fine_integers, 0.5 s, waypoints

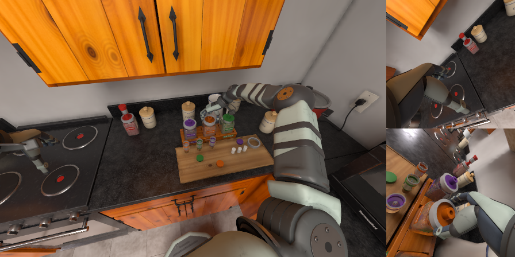R 590 -363 147, 0 0 -100, 57 82 0, 68, tips 13 1 104, 20 82 105, 5 81 105, -9 34 55. L 473 231 350, 0 0 -100, -100 0 0, 81, tips 13 10 103, 18 -89 104, 3 -89 105, -11 -90 102. Base. Camera 128 -35 668, 61 -29 -73, -43 -90 0
59019,-36303,14708,9339,29970,48,6831,1345,54,10408,1988,8164,10488,543,8128,10501,-883,3421,5536,47270,23056,35009,22212,-22207,-46,8060,1260,1029,10332,1775,-8899,10427,337,-8948,10526,-1056,-9013,10209,0,0,0

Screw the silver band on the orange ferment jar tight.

58845,-36127,14706,9416,29959,71,5110,1367,2501,10333,1895,6819,10613,519,7075,10529,-883,3425,5179,47165,23032,35058,22218,-22215,-21,8060,1259,1028,10332,1776,-8899,10427,337,-8948,10526,-1057,-9013,10209,-15,2,1
